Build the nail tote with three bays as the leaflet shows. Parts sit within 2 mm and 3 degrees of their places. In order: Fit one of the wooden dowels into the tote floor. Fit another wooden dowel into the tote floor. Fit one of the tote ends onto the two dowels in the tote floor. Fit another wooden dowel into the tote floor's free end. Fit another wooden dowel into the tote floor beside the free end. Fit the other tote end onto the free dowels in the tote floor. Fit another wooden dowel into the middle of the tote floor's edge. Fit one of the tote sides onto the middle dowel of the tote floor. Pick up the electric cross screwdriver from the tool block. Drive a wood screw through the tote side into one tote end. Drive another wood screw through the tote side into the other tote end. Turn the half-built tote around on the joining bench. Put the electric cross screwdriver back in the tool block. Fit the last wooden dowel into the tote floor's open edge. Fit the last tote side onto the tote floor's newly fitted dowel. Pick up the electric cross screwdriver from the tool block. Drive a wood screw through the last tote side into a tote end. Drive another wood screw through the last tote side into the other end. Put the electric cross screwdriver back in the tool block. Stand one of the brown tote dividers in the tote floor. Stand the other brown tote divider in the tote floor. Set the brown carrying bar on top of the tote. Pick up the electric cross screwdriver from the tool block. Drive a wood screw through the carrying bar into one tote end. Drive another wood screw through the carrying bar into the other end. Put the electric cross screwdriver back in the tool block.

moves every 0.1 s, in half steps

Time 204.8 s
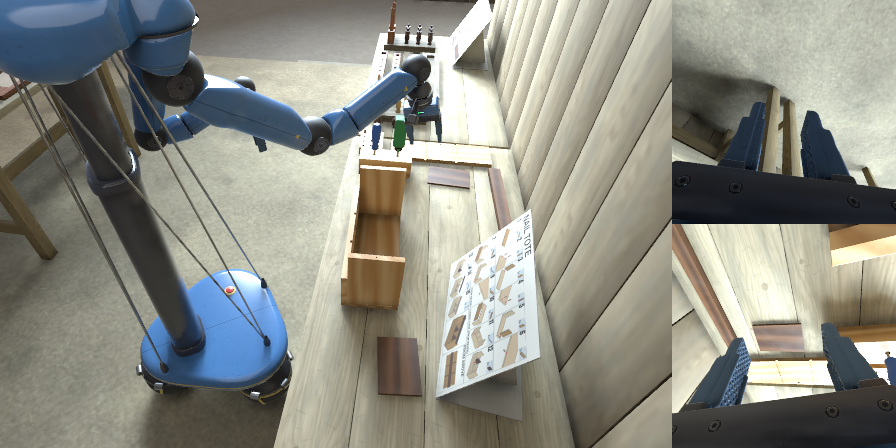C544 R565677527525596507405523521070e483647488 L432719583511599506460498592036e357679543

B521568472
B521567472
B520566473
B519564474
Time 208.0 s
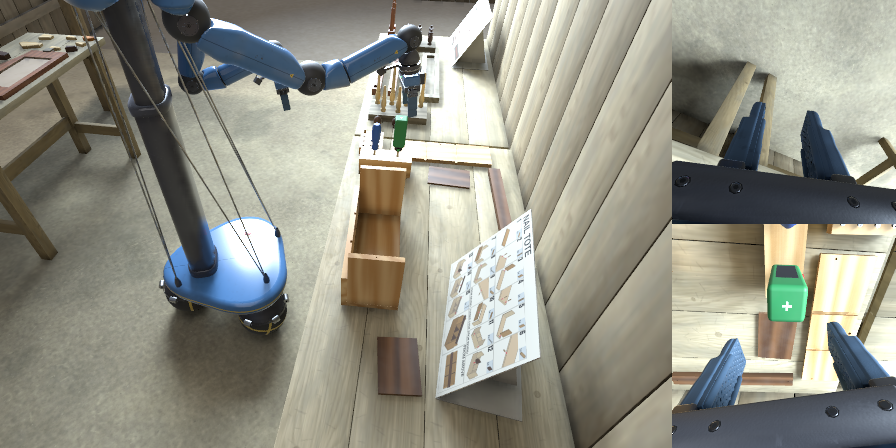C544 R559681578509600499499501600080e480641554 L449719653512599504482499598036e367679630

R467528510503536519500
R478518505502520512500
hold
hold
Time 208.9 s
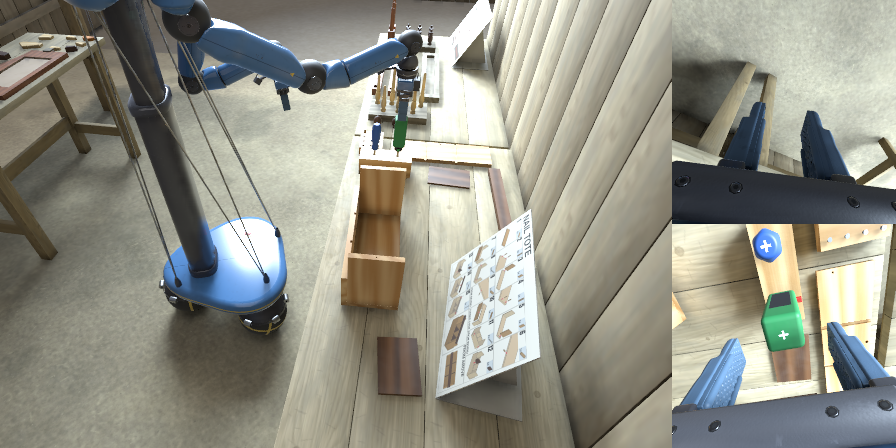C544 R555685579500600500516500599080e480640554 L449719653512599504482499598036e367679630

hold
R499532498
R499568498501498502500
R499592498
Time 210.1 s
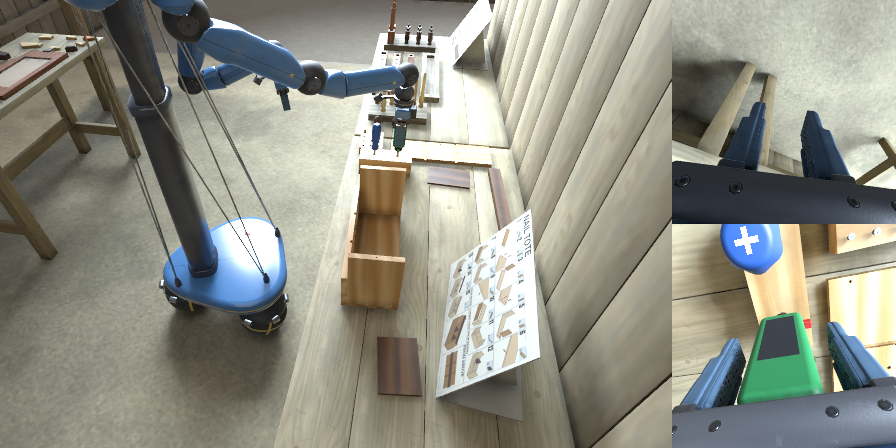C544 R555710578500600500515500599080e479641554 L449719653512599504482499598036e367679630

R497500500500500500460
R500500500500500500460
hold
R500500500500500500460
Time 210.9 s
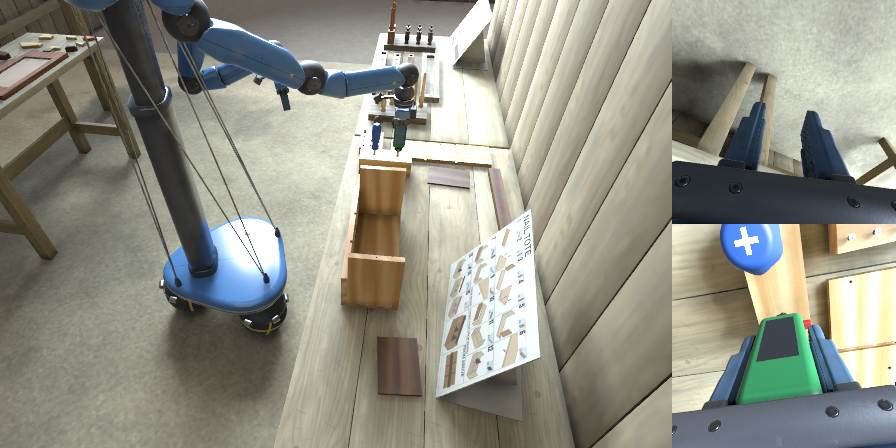C544 R555710578500600500515500599046e479641554 L449719653512599504482499598036e367679630

R500500500500500500490
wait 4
R500488500
R500474500
R500454500
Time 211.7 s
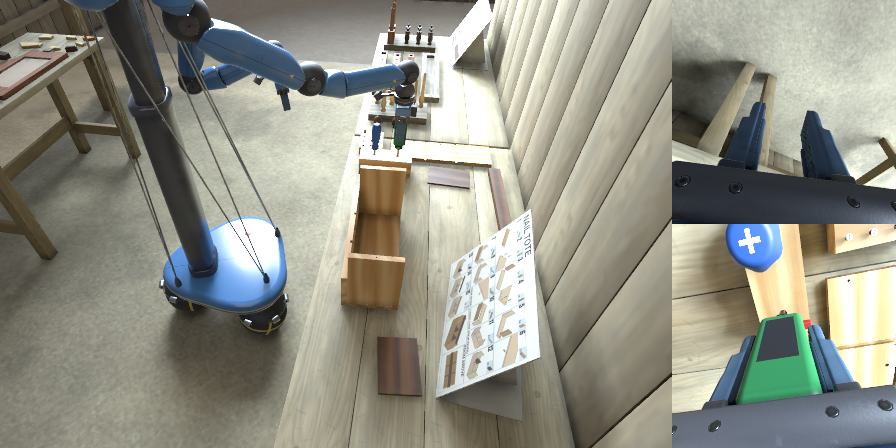C544 R555707578499600500515500599046e479642553 L449719653512599504482499598036e367679630

R498434501
R498418501
R500414503
R499434517500500497500
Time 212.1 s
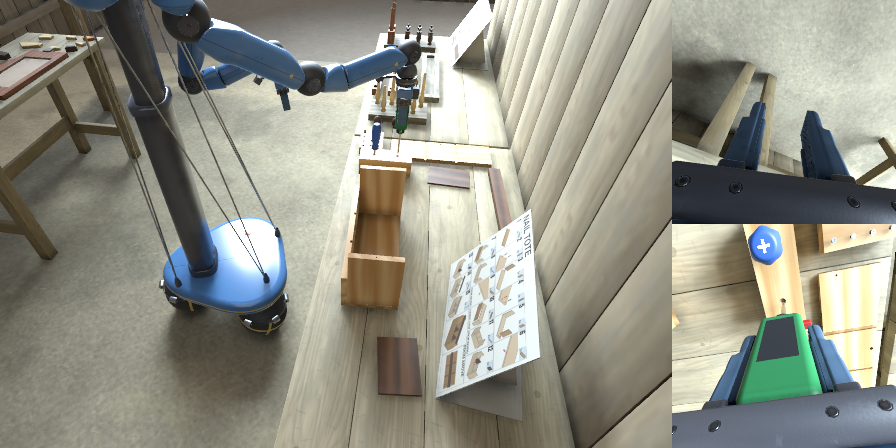C544 R555690579500600500516500599046e479641554 L449719653512599504482499598036e367679630

R494460536500502497500
R486478567502506496500
R475486592502508496500
R460496602500508497500
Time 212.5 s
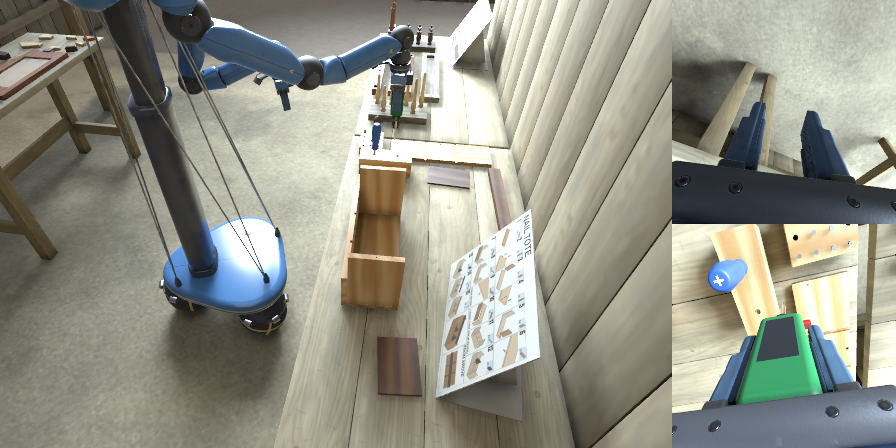C544 R551686595503600501520499598046e477640560 L449719652512599504482498598036e367679630

R446502601500508500500
R440504596500502503500
R440504590498496504500
R450502574500492506500
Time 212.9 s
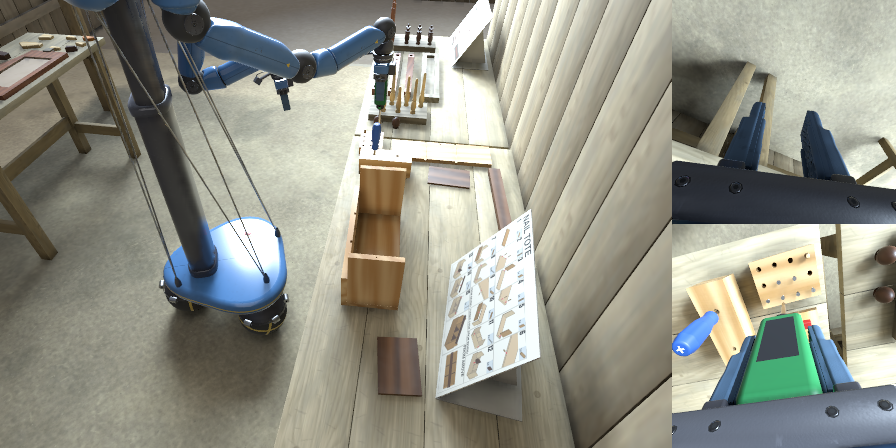C544 R538688616501600500520500598046e472640571 L449719653512599504482499598036e367679630

R463500555501492504500
R479498528
hold
R499498498
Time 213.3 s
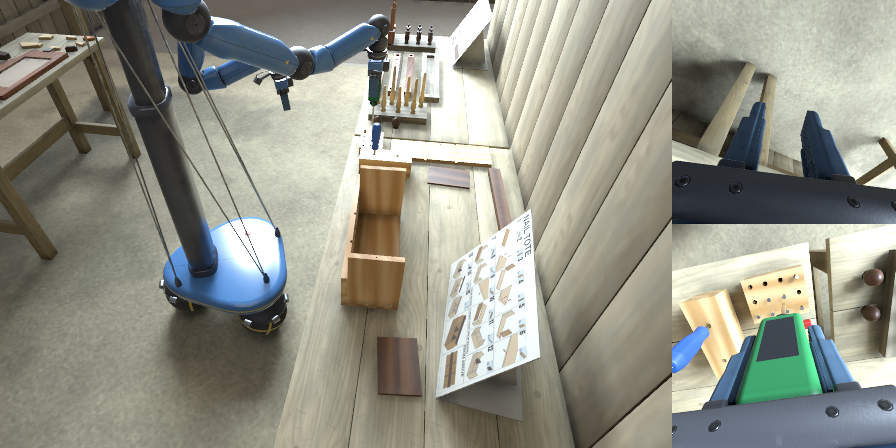C544 R534688621499600500517500598046e470639575 L449719653512599504482499598036e367679630

hold
R500502500
R502526499
R503550497499500498500
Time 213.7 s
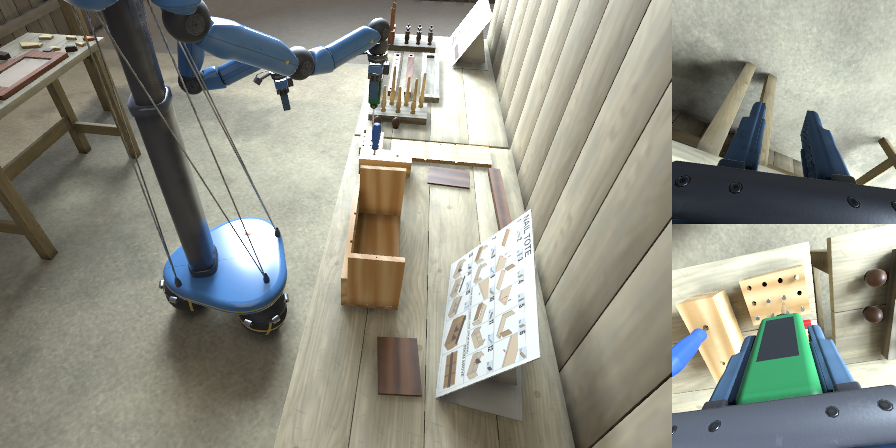C544 R534692621499600500517500598046e470639575 L449719653512599504482499598036e367679630

R503548497
R501534502
R500522500502500499500
R500514500
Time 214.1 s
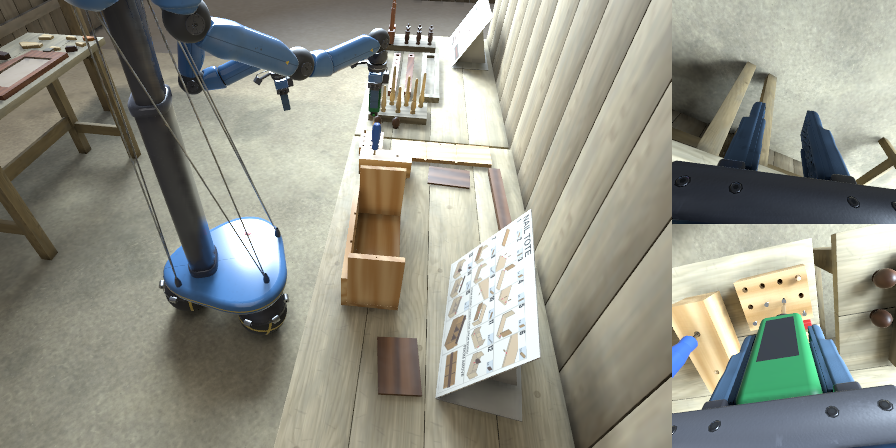C544 R535699621500600500517500598046e470639574 L449719653512599504482499598036e367679630

R499512498
hold
hold
R500512500
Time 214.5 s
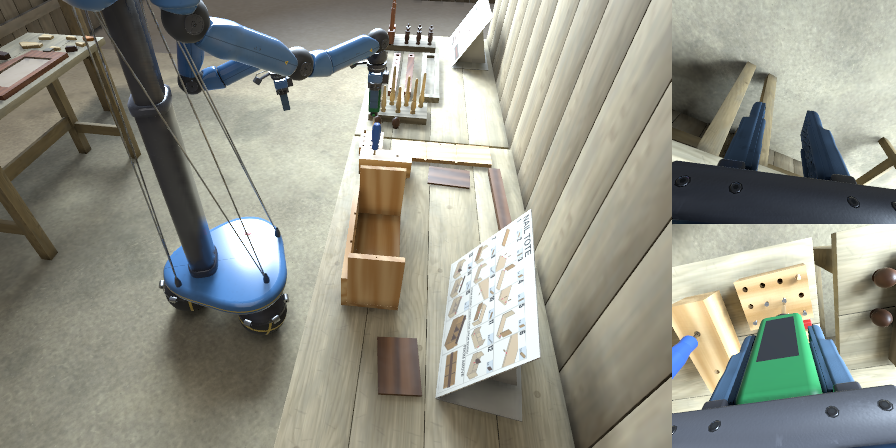C544 R535699621501600500517500598046e470640574 L449719652512599504482499598036e366679630

hold
hold
R498508501
R498504501
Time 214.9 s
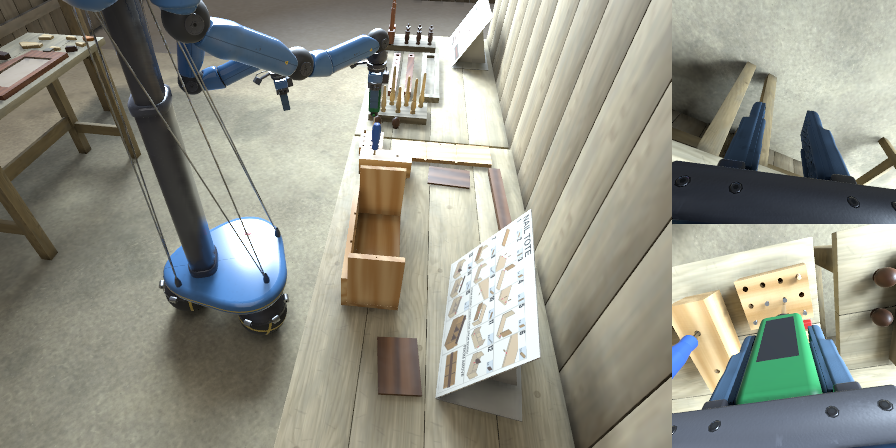C544 R535699621501600499517500598046e470639575 L449719652512599504482499598036e367679630

hold
hold
hold
hold
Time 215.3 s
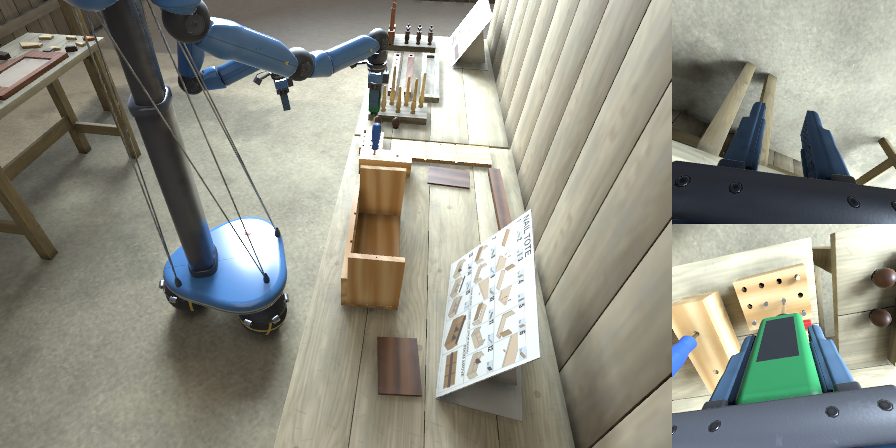C544 R535699621501600500517500598046e470640574 L449719653512599504482499598036e367679630

R499508498
R499512498
hold
hold
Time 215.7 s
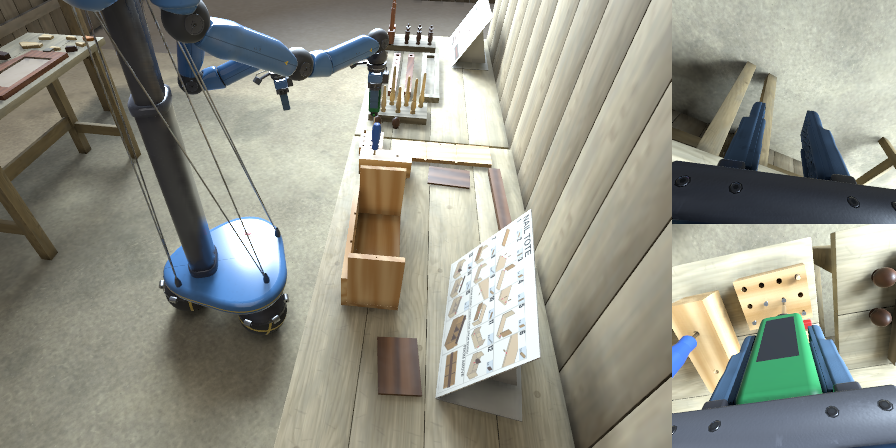C544 R535699621501600500517500598046e470640574 L449719652512599504482499598036e367679630

hold
hold
hold
hold
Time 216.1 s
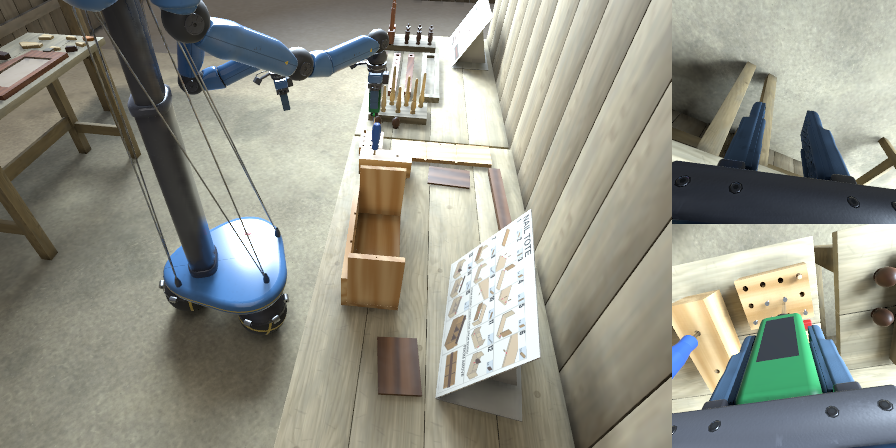C544 R535700620501600499517500598046e470640574 L449719652512599504482499598036e367679630

R498506501
R500492503
hold
hold
